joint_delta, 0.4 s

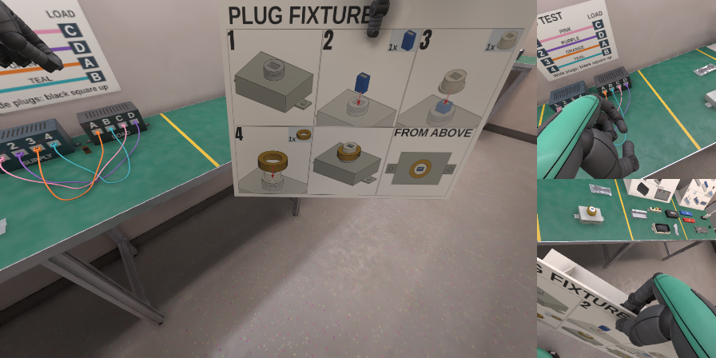R joints 140 32 -85 75 98 -107 49, 532 -141 378, -28 2 -96, 96 -8 -28, 0, tips 16 39 124, 25 50 126, 6 51 125, -10 43 56, -22 42 51. L joints 96 69 -41 107 69 -99 75, 546 338 320, 27 -34 -90, -78 -63 1, 4, tips 18 -33 107, 18 -61 108, 6 -44 74, -10 -40 66, -22 -39 60. Torso joints 157. Base. Head 0 29. Camera 197 2 402, 74 0 -68, 0 -100 0

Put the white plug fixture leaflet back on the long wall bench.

R500502501500501499499500t511544472i492477487m499480487r500500500l500500500 L502498499501498497502501t500500500i500500500m500500500r500500500l500500500 B502512528
